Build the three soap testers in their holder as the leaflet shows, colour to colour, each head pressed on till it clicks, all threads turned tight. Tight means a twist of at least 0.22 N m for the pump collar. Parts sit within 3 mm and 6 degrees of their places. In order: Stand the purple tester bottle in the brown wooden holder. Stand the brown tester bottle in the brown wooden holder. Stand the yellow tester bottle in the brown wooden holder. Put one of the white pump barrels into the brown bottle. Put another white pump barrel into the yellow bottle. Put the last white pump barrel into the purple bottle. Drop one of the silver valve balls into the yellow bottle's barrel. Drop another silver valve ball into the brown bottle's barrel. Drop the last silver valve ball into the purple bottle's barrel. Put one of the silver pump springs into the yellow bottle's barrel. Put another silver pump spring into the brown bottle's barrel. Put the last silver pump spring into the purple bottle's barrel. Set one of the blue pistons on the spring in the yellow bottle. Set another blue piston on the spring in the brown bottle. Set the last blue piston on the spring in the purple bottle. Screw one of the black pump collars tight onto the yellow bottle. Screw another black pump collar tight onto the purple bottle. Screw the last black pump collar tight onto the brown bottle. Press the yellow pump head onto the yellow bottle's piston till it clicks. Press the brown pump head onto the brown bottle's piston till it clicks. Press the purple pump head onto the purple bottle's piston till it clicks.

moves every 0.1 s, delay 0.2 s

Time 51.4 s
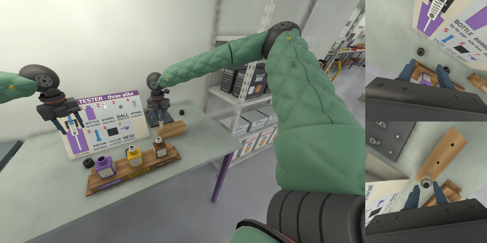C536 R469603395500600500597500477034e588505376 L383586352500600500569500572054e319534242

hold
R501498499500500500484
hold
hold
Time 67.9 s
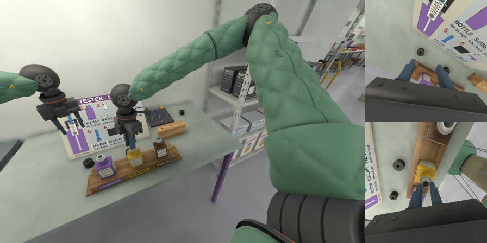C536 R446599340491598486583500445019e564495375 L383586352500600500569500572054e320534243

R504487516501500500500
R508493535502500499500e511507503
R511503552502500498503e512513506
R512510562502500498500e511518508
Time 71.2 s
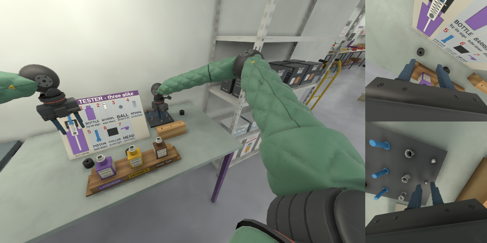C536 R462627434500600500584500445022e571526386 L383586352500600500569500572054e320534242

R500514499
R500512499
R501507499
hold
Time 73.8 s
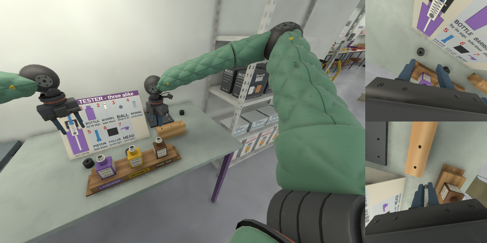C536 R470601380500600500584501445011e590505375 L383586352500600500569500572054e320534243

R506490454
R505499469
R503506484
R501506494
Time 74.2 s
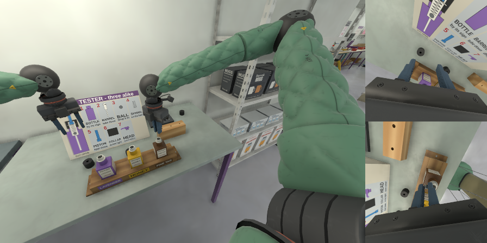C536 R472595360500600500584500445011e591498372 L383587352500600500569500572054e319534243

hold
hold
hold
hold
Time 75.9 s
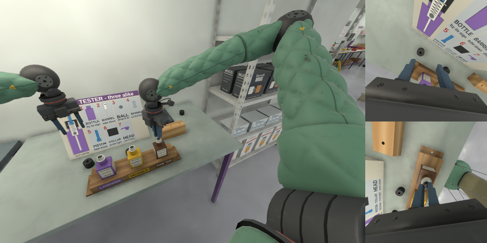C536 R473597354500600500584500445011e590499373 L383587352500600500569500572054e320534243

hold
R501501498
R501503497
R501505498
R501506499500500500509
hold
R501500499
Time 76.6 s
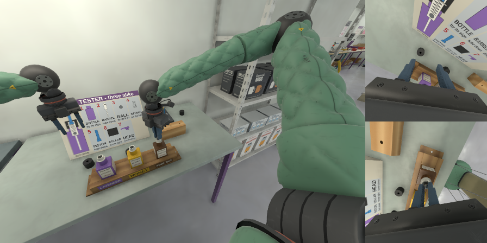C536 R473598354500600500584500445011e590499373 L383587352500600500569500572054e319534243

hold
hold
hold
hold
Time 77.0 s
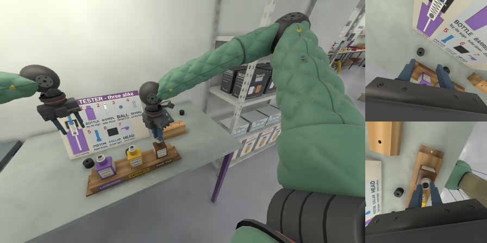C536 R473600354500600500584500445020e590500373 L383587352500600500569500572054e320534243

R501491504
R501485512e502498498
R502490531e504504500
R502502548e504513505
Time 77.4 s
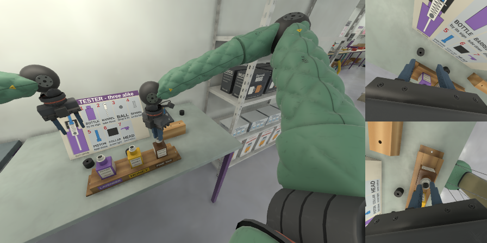C536 R473599354500600500584500445020e590500373 L383587352500600500569500572054e320534243

R503511557
R504515561501500500503
R504516560501500500500
R503516559e492519511
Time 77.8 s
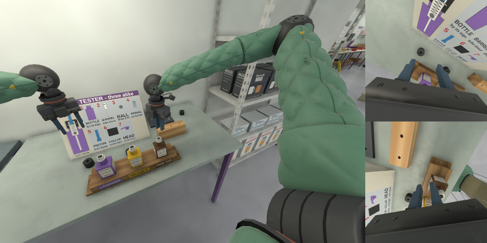C536 R473598373500600499584500445020e593503374 L383586352500600500569500572054e319534243

R502517557e488518511
R502518557e486519512
R503520558e484522513
R502521559e481522513
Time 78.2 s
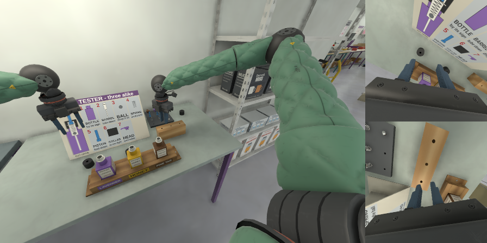C536 R474606398500600499584500445023e593510377 L383586352500600500569500572054e319534242

R502522557e478523513
R502523555e477523513
R502522549
R502521541
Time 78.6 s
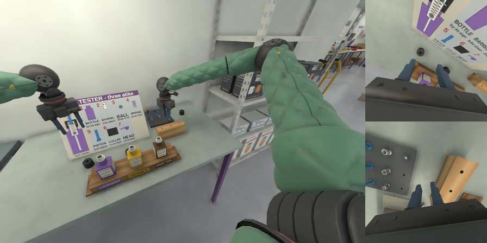C536 R475615422500600499584499445023e588518381 L383586352500600500569500572054e319533242

R501518526
R501514513
R500507503
hold
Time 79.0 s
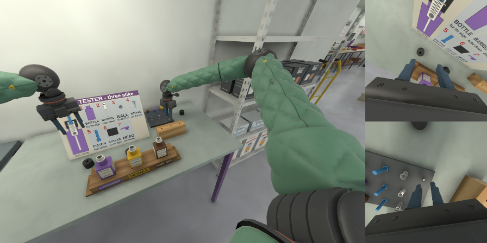C536 R476625440500600499584499445023e582525384 L383586352500600500569500572054e320533242

hold
R500498499
hold
hold
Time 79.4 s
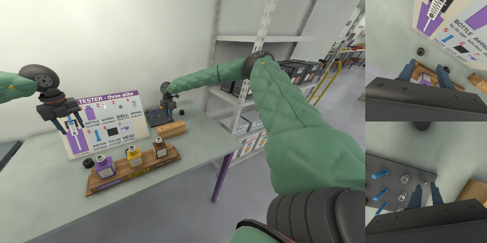C536 R476627441500600500584500445023e581527385 L383586352500600500569500572054e319533242

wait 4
R500497499
hold
hold
R501499498
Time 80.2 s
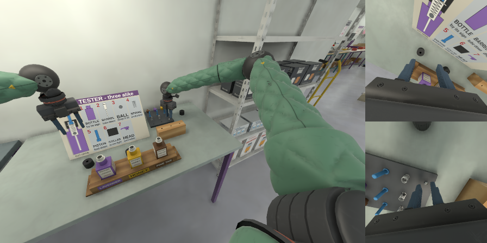C536 R475627441500600500584500445023e581527385 L383586352500600500569500572054e319534242

hold
R501499499
R501504500
R501510499
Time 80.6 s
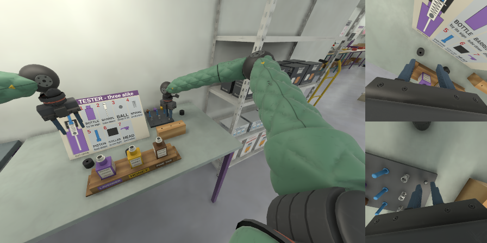C536 R475627441500600500584500445023e581526385 L383586352500600500569500572054e320534242

R501514499
R500512499
R500507499
hold
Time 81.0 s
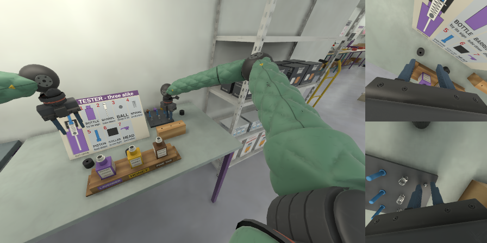C536 R476631441500600500584500445023e581528385 L383586352500600500569500572054e320534242

hold
R501498499500500500486
hold
hold
hold
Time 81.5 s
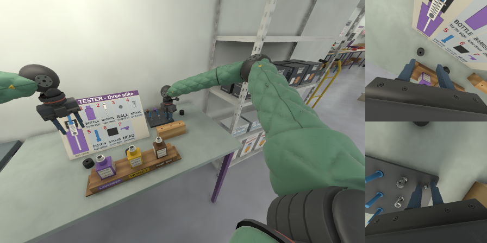C536 R476633441500600500584500445023e580529385 L383586352500600500569500572054e320534242

hold
hold
R499488497
R497478492
R489472476e492486498
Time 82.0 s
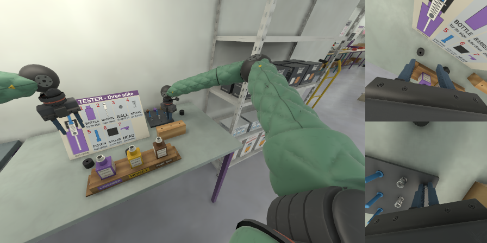C536 R476633441500600500584500445010e580530386 L383586352500600500569500572054e320534242

R481473459
R475474449
R474476446
R474479446
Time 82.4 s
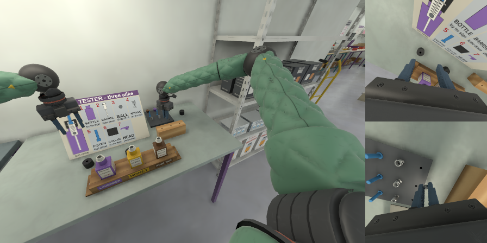C536 R470622429500600500584500445010e581522384 L383586352500600500569500572054e319533242

R474480447e479485499
R474481446e476485499
R473481445e474486499
R474482445e473488499
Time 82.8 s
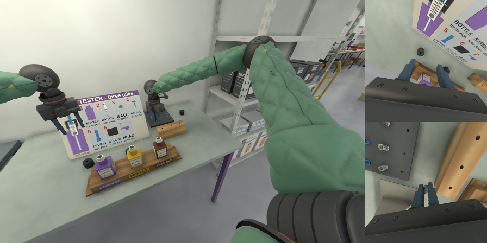C536 R460615410500600500584500445010e576515382 L383586352500600500569500572054e320533242

R474481445e471487498
R474482445e469488498
R474483445e467488497
R474484445e465488496
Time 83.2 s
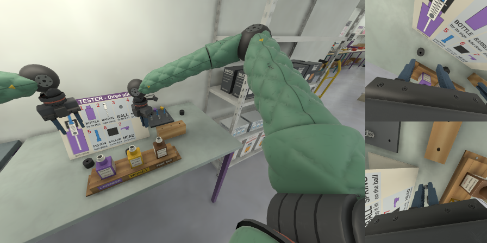C536 R447606384500600500584500445010e567506380 L383586352500600500569500572054e320533242

R474484445
R473484445
R474485445
R474487445
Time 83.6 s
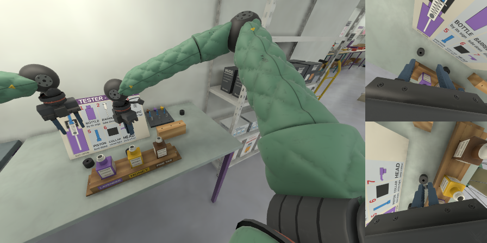C536 R436600361500600500584500445010e554499378 L383586352500600500569500572054e320533243

R474488444
R477491449e458491489
R481494457
R488501472
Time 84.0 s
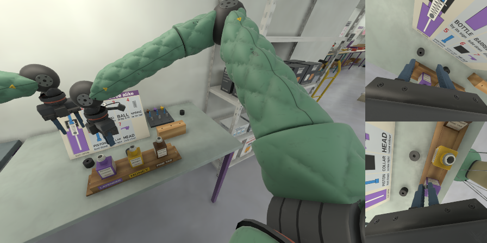C536 R425595338500600500584500445010e538492373 L384586352500600500569500572054e320533243

R494507485
R499506495
hold
hold
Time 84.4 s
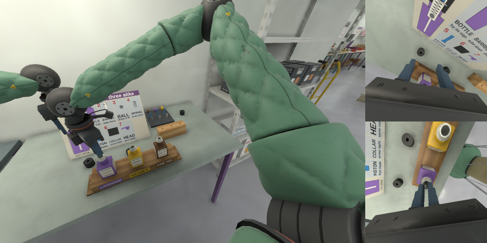C536 R420597328500600500584500445010e528490370 L384586352500600500569500572054e321533244

hold
hold
hold
hold
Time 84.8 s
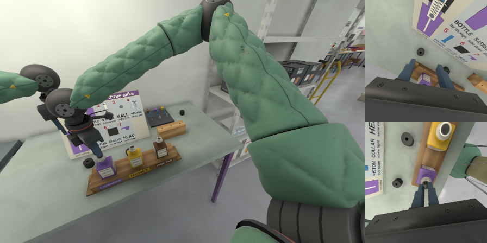C536 R420597327500600500584500445010e527490370 L384586352500600500569500572054e320533243

hold
hold
hold
R502499500
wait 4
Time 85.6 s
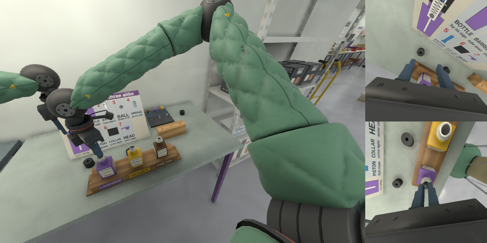C536 R420597328500600500584500445010e527490370 L384586352500600500569500572054e320533243

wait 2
R502501499
R502503499
R501504499
R501504499500500500510
R501503499
hold
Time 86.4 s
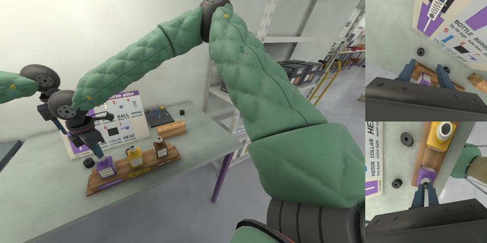C536 R420599328500600500584500445010e527491370 L384586352500600500569500572054e320533243

hold
hold
hold
R502486502
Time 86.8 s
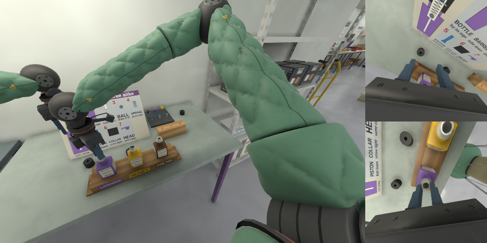C536 R420600327500600500584500445020e526491370 L384587352500600500569500572054e320533243

R503473507
R506462521
R510460536
R512461549
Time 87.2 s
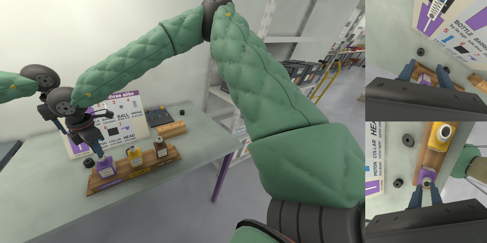C536 R420594329500600500584500445020e529489370 L384587352500600500569500572054e321533243

R513465556
R513471557
R514474559501500500503
R514479559e519509506
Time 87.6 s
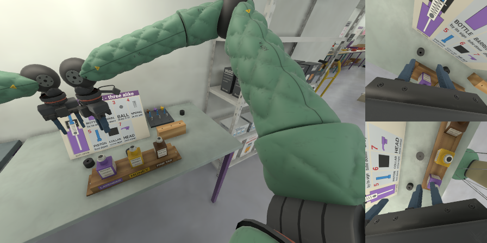C536 R424579348500600500584500445020e543488372 L384586352500600500569500572054e320533243

R515482562e515511507
R515486562e511514508
R515490563e507516509
R515496563e504519510
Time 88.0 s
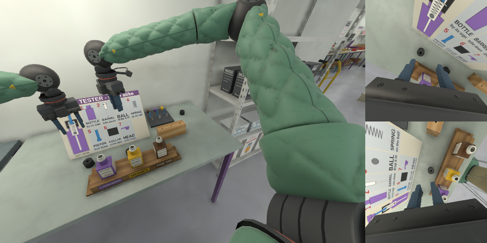C536 R428571370500600500584500445023e554490373 L384586352500600500569500572054e320533243

R514502562e500520510
R514510561500500500503e496523511
R514517561e493525512
R514526557
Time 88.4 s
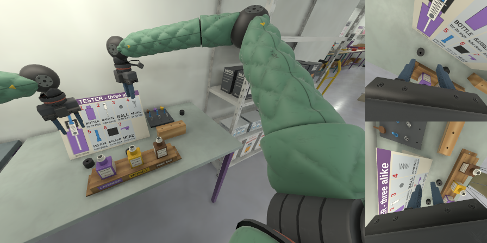C536 R434568397500600500584500445023e559496376 L383586352500600500569500572054e320534243

R513534552
R511544545
R509552536
R506557528
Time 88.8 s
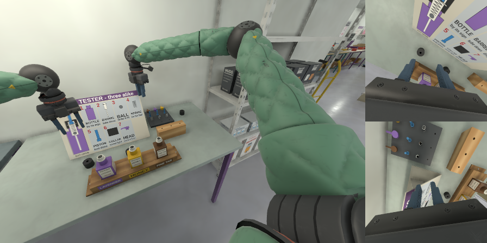C536 R440579425500600499584499445023e559506381 L383586352500600500569500572054e320533242

R505559521
R504556513e484534510
R503549506e485530508
R502534502e486524506
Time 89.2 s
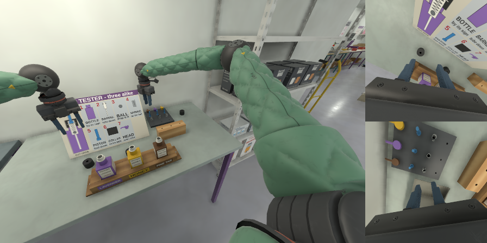C536 R442602438500600499584499445026e556520385 L383586352500600500569500572054e320533242

R502526500e488519504
R501517500e489516503
R501514500
R501508500
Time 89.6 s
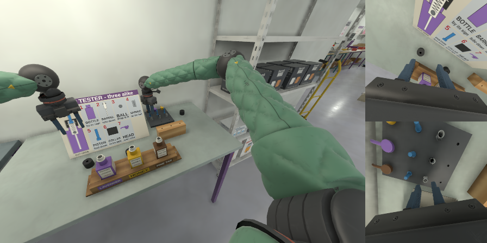C536 R443618440500600499584499445026e554527387 L383586351500600500569500572054e320533242

hold
hold
hold
hold
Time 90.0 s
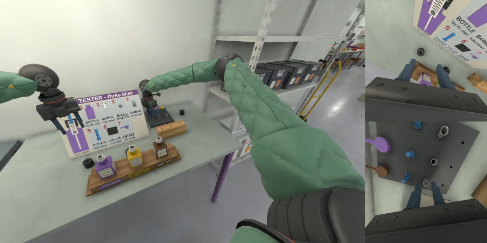C536 R443624440500600500584500445026e553529388 L383586351500600500569500572054e320533242

hold
R501504499
R501509499
R501512499
R501510499
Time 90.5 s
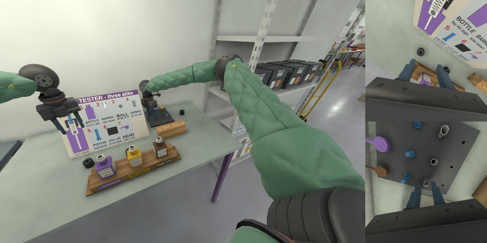C536 R443624440500600500584500445026e553529388 L383586352500600500569500572054e320533242

R502506499
hold
hold
R501498499500500500485
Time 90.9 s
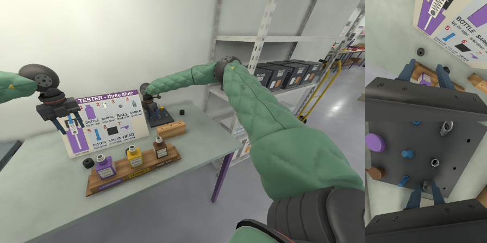C536 R443629440500600500584500445026e552532388 L383586351500600500569500572054e320533242

hold
hold
hold
hold
hold
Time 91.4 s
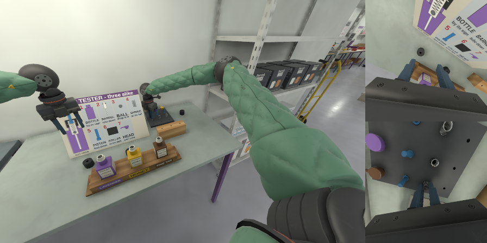C536 R443629440500600500584500445014e552532388 L383586352500600500569500572054e320533242

R501487499
R501472499
R502454498
R502442496
R501436491e499474493
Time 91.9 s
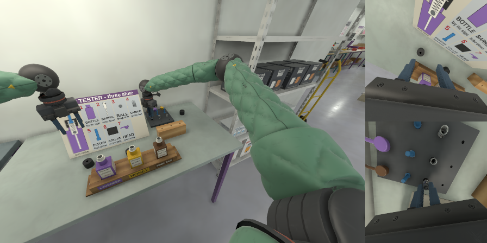C536 R443622439500600500584499445014e553529388 L384586351500600500569500572054e320533242

R501435485
R501437476500499500500
R502444468500498500500
R503451460500498500500
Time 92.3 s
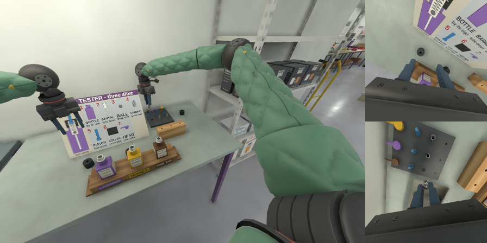C536 R443595435500600500584500445014e557516384 L383586351500600500569500572054e320533242

R504457451500498500500
R503468444499497500500e507482492
R503477438499497500500e506483492
R504488437500497500500e505488494
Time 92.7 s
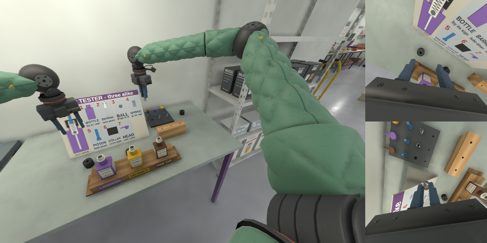C536 R444576417500600501585501448014e564505380 L383586352500600500569500572054e320533242

R504495434500496500500e503491495
R503502434499496500500e500494497
R503507435499497500500e496497499
R503511436499497500500e493498500
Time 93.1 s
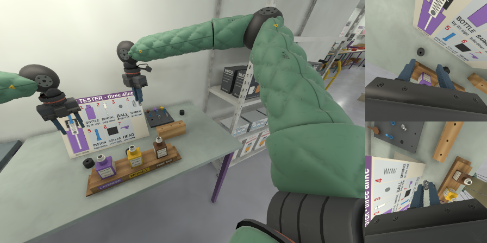C536 R445572390500600501588501453014e569496376 L383586352500600500569500572054e320534242

R503516435499497500500e490499500
R503520436499497500500e486500501
R503523439499497500500e483501503
R503524447499497500500e481503504
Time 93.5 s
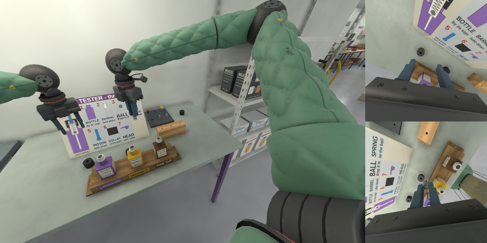C536 R446576367500600501590500456014e569493374 L383586352500600500569500572054e320534243

R503526454
R503523470499498500500
R502517486
R502509495
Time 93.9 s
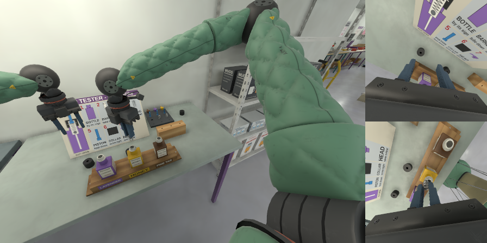C536 R447588343500600500591500460014e563492374 L383586352500600500569500572054e320534243

R501502498
hold
hold
hold
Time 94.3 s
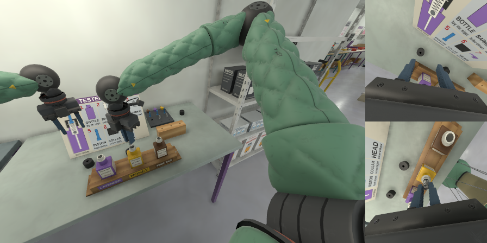C536 R447592341500600500592500460014e560494375 L383586352500600500569500572054e320534243

hold
hold
hold
R502499499
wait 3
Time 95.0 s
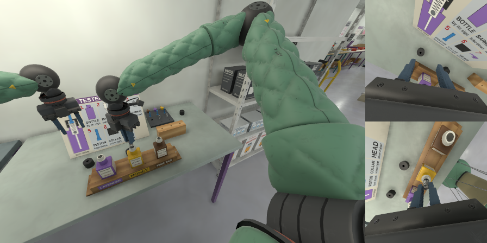C536 R447592341500600500592500460014e560494375 L383586352500600500569500572054e320534243

R501503499
R502507499
R502510499
R502512499
R501512499
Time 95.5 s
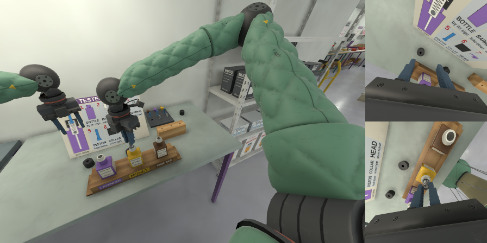C536 R447594340500600500592500460014e560494376 L383586352500600500569500572054e320534243

R501511500
R501506500
hold
hold
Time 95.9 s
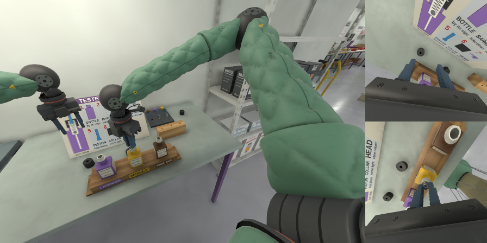C536 R447599340500600500592500460014e558497377 L383586352500600500569500572054e320534243

R502498499500500500510
hold
hold
hold
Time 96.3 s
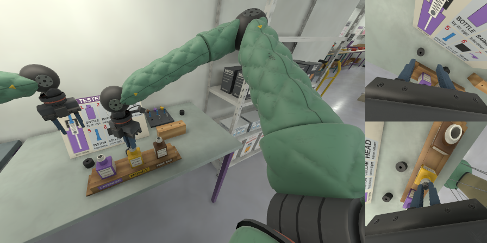C536 R447599340500600500592500460020e558497377 L383586352500600500569500572054e320534243

R501498500
R502490505
R503482513
R504482531e514501500
R506487548e518508503
